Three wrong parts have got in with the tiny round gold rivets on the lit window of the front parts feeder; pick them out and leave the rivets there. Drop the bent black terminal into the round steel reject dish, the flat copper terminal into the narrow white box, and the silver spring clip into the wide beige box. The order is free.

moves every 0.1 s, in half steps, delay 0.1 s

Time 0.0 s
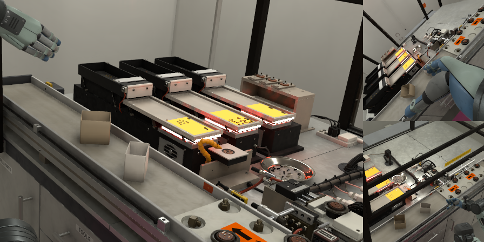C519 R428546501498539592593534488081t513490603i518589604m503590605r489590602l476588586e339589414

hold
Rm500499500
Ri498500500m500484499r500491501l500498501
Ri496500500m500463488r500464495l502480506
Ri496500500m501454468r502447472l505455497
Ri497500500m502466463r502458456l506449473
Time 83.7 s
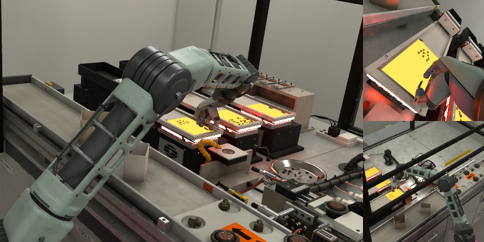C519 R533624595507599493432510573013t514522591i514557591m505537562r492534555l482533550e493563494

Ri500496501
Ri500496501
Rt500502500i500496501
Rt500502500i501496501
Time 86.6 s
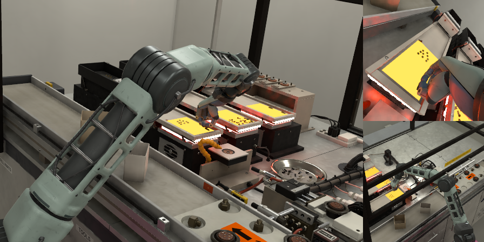C519 R533623595507599493432510573000t515536589i516546591m505537555r492535549l482534544e493562494

hold
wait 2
R500492498t500501500
R500484498t500492504i499507502m500500502r500500502l500500501
R501482496500498500500t499479507i498520505r500500503l500499503
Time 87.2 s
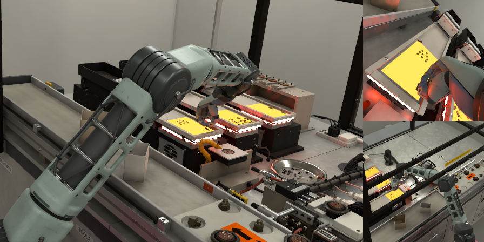C519 R533622595507599493432510573000t514536589i516546591m505537555r492535549l482534544e493562494

R504484493t498471506i497526505m500500506r500499503
R506484492502498501500t499479502m500500506r500500502
R506482492t499487499i499510500r500500502l500500501
R508488490502500501500m500500502l500500501
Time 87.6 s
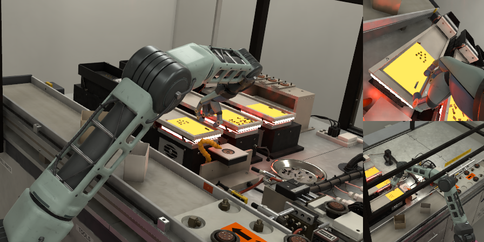C519 R534619593507600494431509572033t513509596i513572596m505537561r492535552l482533547e493562493

R509496487503498503500r500500502l500500501
R511498487r500499502l501499503
R511498487503498503500
R509496487
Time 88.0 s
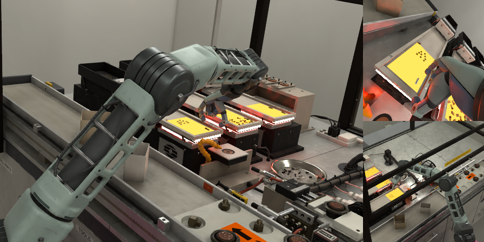C519 R537618591505600495430507571038t513505595i513574596m505537562r492534555l482533549e495563491

R511498487502498501500
R511498487502498501500
R511498487503498503500
R509496487503498503500
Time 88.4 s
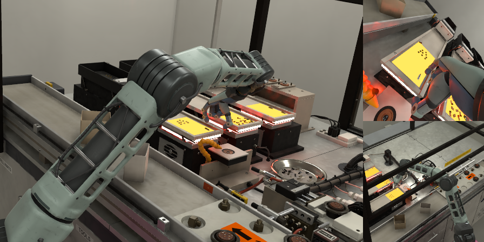C519 R539618588503600497429504571038t513505595i513574596m505537562r492534555l482532550e497563490

R510498489502498501500
R508500490502498501500
R508500490
R506500492500498502500
